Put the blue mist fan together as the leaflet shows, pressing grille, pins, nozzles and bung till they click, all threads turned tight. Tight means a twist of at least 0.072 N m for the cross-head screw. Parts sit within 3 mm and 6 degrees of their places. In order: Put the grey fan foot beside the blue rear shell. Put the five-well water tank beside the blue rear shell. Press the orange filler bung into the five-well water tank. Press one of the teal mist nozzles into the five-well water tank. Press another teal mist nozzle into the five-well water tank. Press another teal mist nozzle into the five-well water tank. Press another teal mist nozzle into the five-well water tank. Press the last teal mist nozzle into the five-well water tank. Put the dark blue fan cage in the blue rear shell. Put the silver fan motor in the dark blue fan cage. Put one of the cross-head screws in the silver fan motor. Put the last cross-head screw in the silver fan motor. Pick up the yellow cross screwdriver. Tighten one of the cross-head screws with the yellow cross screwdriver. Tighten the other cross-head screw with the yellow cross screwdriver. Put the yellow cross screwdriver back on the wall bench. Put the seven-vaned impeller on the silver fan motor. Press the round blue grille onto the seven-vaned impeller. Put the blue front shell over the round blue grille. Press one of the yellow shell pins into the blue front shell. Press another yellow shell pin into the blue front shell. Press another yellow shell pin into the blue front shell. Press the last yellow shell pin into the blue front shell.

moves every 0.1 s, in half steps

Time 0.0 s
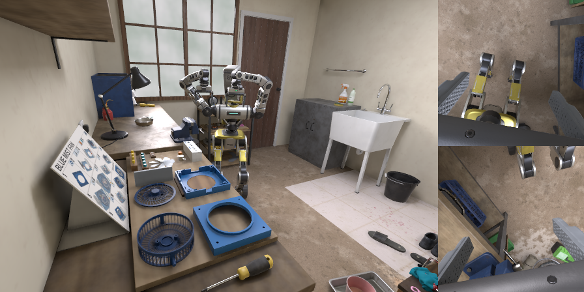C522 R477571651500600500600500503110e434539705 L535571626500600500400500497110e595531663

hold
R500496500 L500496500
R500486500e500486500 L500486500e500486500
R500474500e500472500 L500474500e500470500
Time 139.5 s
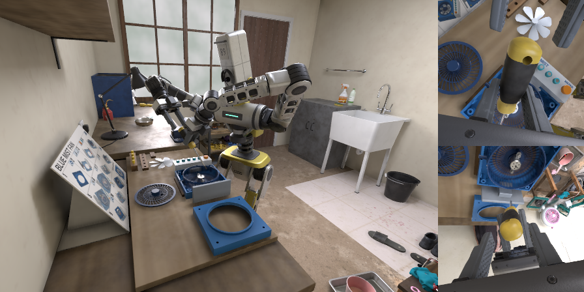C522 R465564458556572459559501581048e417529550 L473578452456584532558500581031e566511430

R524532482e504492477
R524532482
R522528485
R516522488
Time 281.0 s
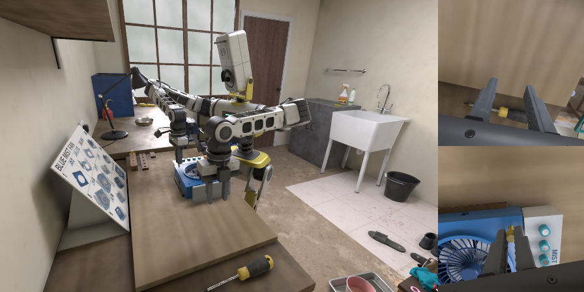C522 R460607463499600500448500585011e422533521 L503596378500600500591501541037e565537416

R500522500
R500524500
R500530500
R500530500
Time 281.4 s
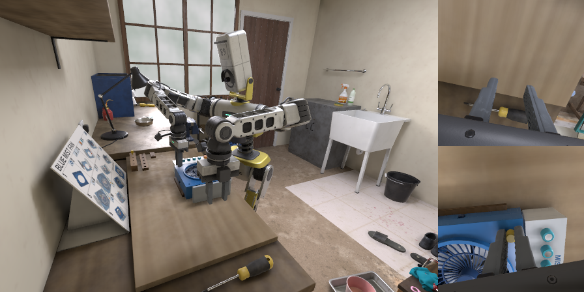C522 R460611463499600499448500585011e421534520 L503596378499600500591501541037e565537416

R500528500
R500526500e502506491
R500520500
R500516500
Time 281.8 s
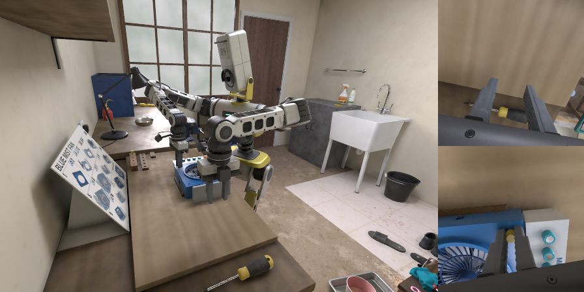C522 R460611463499600499448500585011e422534520 L503596378499600500591501541037e565536416

R500508500
R500500500
hold
hold
R500498500500500500514
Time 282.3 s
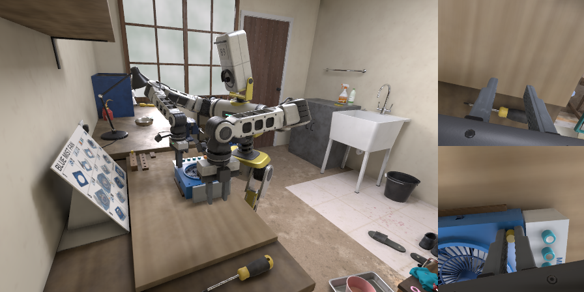C522 R460611463499600499448500585011e422534520 L503596378500600500591501541037e565537416

hold
hold
hold
hold
hold
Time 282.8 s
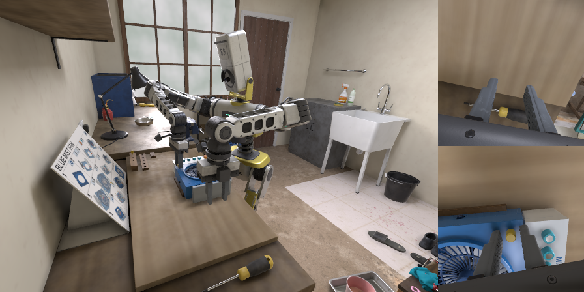C522 R460611463499600499448500585025e422534520 L503596378500600500591501541037e565537416

R500484500 L505500486
R499466499 L511500472
R495454503 L515502468
R486454509 L512502471
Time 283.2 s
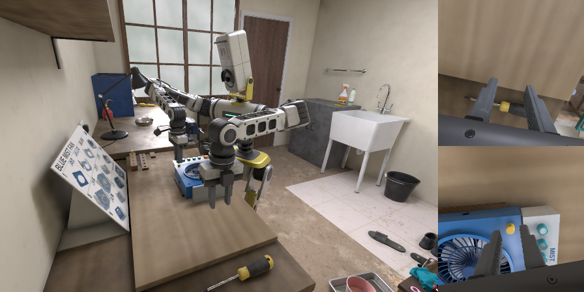C522 R459604463499600499448500585025e422532522 L505596373500600500591500541037e564538415

R466468523 L506500484
R444486536 L501498496
R426498547
R417504555
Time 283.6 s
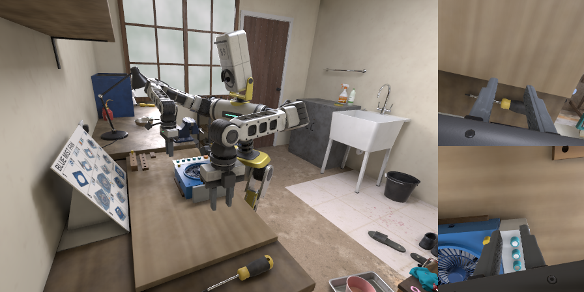C522 R446601471499600499448500585025e417532534 L506596371499600500591501541037e563538415

R413508556e480520583
R413506556e485520583
R413506556e489526579
R414506558e494528573
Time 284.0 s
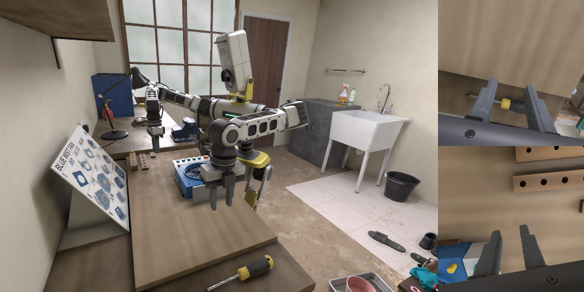C522 R429602482500600499448500585025e413538552 L506596371499600500591501541037e563538415

R413506556
R413506556501502499500
R413506556
R413506556
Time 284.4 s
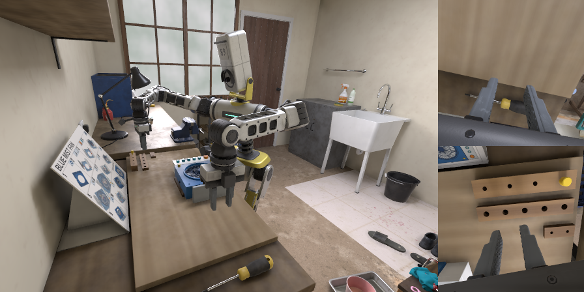C522 R408603496501600499448501586025e413545567 L506596371500600500591501541037e563538415

R413506556
R417506555
R430506545
R450506533e504506514
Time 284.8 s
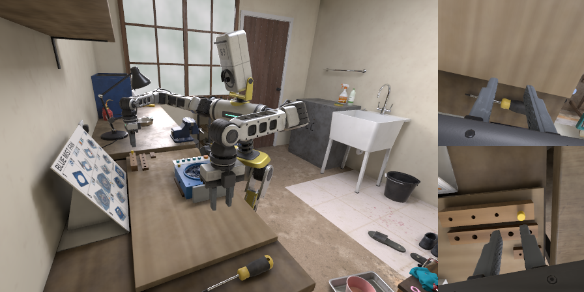C522 R391605507501600500448501586025e415550574 L506596371500600500591501541037e563538415

R470512519e503498508
R488518508e500500500
R497514500
hold
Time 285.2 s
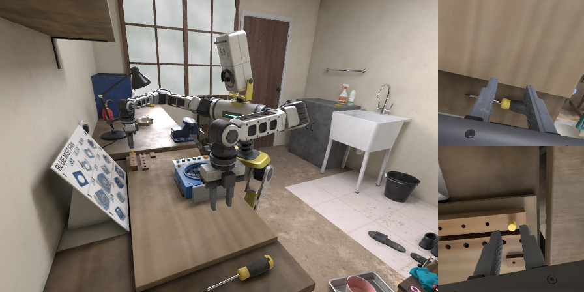C522 R388607508500600500448500586025e415550575 L506596371500600500591501541037e563538415

hold
hold
hold
R500512500
R500524503
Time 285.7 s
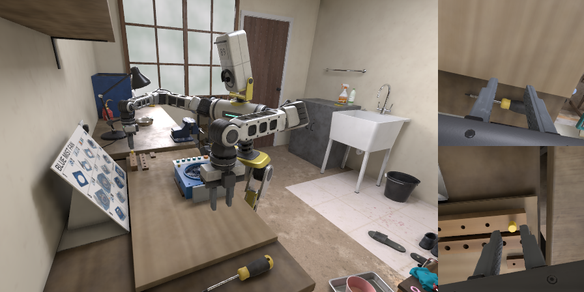C522 R388609508500600500448500586025e415550575 L506596371500600500591501541037e563538415

R502528504
R500528503e499514501
R500524500e499516501
R500520500e499508499
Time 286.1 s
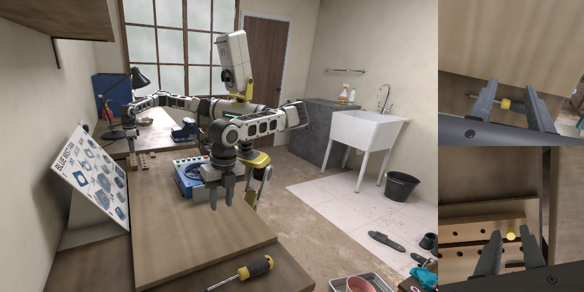C522 R389615509500600500448500586025e415553576 L506596371500600500591501541037e563539415

R500512500
hold
L500502500
R500500500500500500475
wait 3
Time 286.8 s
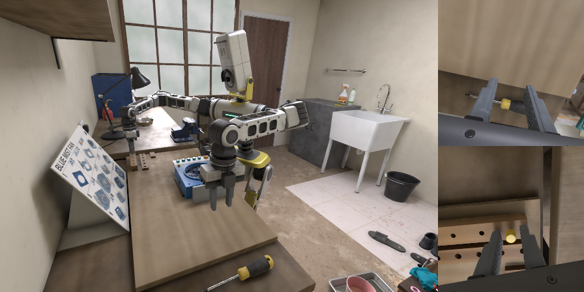C522 R389616509500600500448500586025e415553576 L506596371500600500591501541037e563538415

hold
hold
hold
hold
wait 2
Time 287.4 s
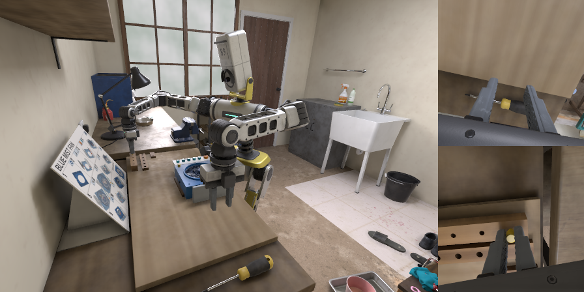C522 R389616509500600500448500586011e415553576 L506596371500600500591501541037e563538415

R500480500
R500458500
R503432497
R507418495
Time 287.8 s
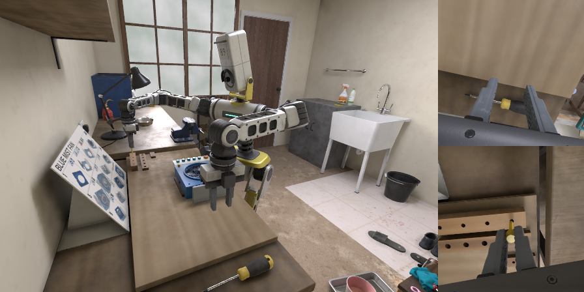C522 R389605508500600499448500586011e415552576 L506596371500600500591501541037e563538415

R517426483
R532446470
R552468450
R570486433e493468454
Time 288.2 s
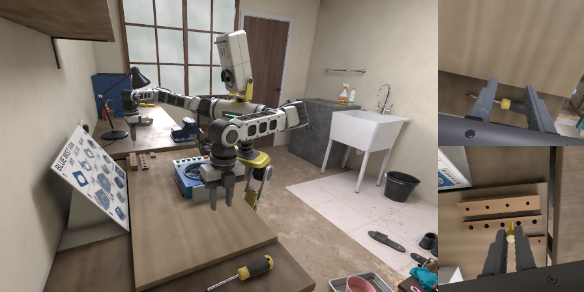C522 R398595500500600500448500586011e414547572 L506596371500600500591501541037e563538415

R578496424e494464444
R580496421
R582498423
R582498423
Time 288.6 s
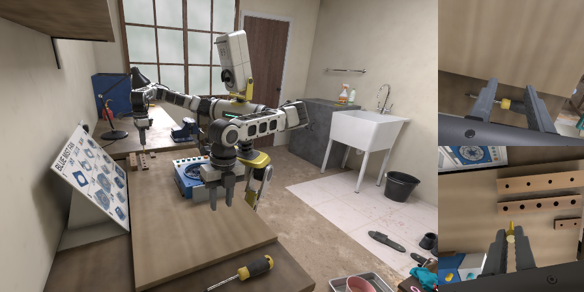C522 R413594486500600500448500586011e413540558 L506596371500600500591501541037e563539415

R582498423
R580498424e512472417
R579498423e517472414
R580496421e523478411
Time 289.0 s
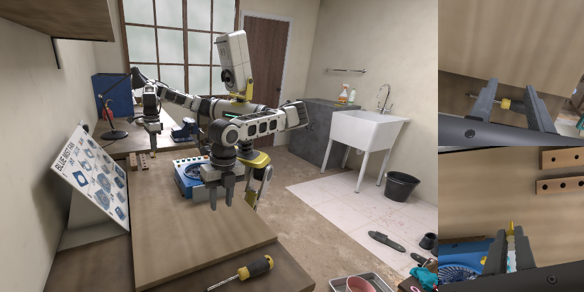C522 R433593467500600500448500586011e415534539 L506596371500600500591501541037e563539415

R582496423e529482410
R580498424e536486411
R580498424
R580498424
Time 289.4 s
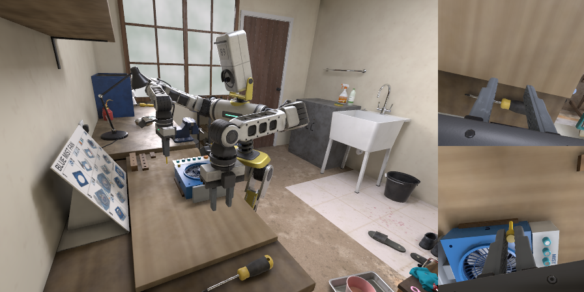C522 R451593450500600500448500586011e423531519 L506596371500600500591500541037e563539415

R580498421
R579498423
R579498426
R574498429
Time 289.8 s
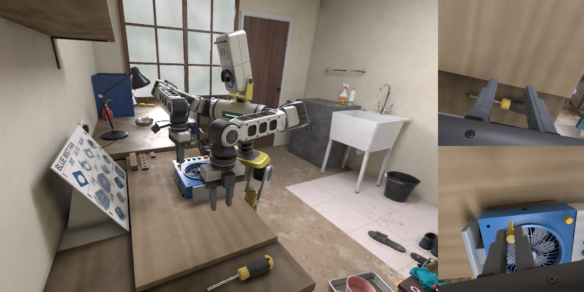C522 R469592434500600500448500586011e437532501 L506596371500600500591501541037e563539415

R559504443
R540510461
R520522480
R505530494
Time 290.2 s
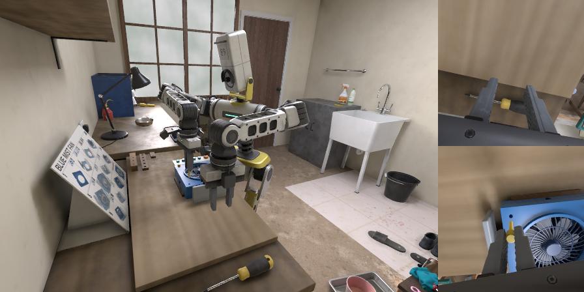C522 R476596427500600500448500586011e446535492 L506596371500600500591501541037e563539415

R500520500
hold
hold
R499512501
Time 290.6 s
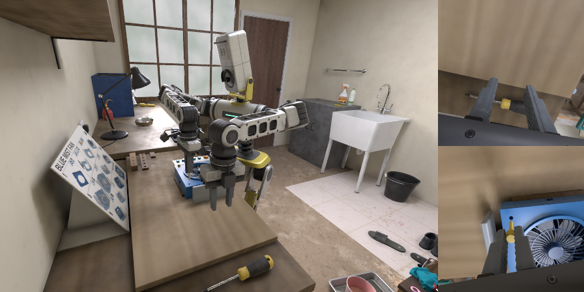C522 R476598427500600500448500586011e446536492 L506596371500600500591501541037e563539415

R497522500499500501500
R499522499
R500516500
R500514500
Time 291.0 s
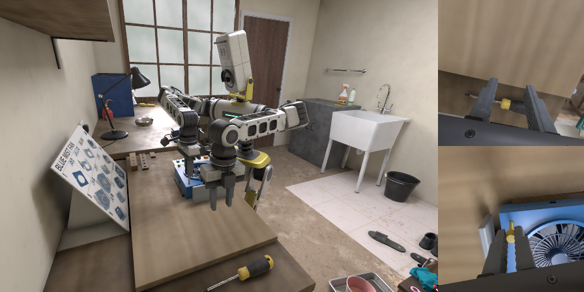C522 R476602427499600499448500586011e445538491 L506596371500600500591501541037e563539415

R500514500
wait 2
R500500500
hold
R500502500
